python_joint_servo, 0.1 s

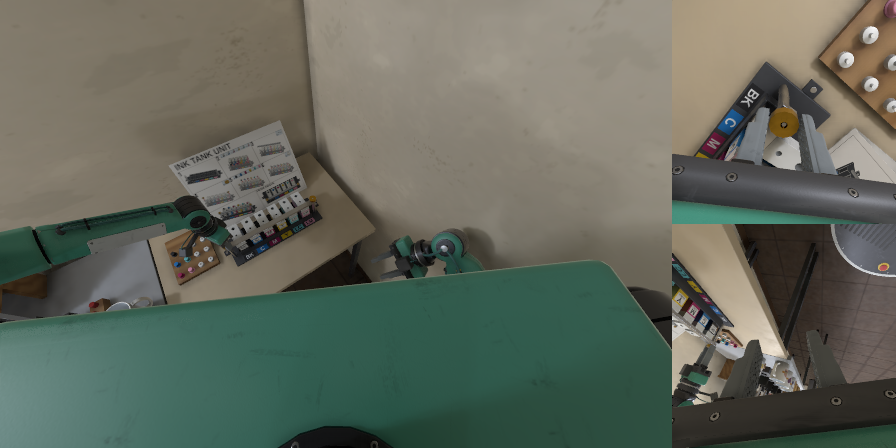R joints -21 24 -4 130 -120 87 -101, 316 -159 185, 4 67 -74, -82 -40 -41, 44. L joints 63 59 -101 104 65 -61 -160, 476 344 113, 0 1 -100, 53 85 0, 29. Torso joints 854. Base. Head -6 61. Camera 119 -6 827, 49 -5 -87, -11 -99 0
right.servo_j([-0.361, 0.414, -0.077, 2.265, -2.102, 1.511, -1.766])
right.gripper.move(0.044)
left.servo_j([1.093, 1.037, -1.761, 1.816, 1.138, -1.071, -2.788])
left.gripper.move(0.029)
torso.move(0.854)
base.move(0.000, 0.000, 0.000)
head.move(-0.106, 1.058)

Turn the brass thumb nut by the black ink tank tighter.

left.servo_j([1.075, 1.039, -1.738, 1.815, 1.137, -1.080, -2.629])
left.gripper.move(0.040)
head.move(-0.104, 1.058)
